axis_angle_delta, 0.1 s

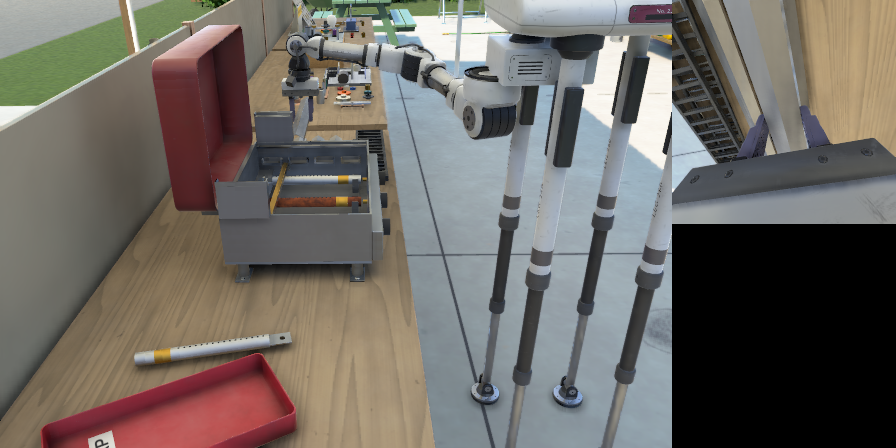R 740 -385 153, 0 1 -100, 100 1 0, 44. Base. Camera 545 1379 674, 5 -89 -45, -100 -4 -3

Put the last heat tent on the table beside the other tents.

position: 4.5 0.0 -4.2; rotation: -0.79 -0.61 0.01 0.5; gripper: 3.4
base: 0.0 0.0 0.0
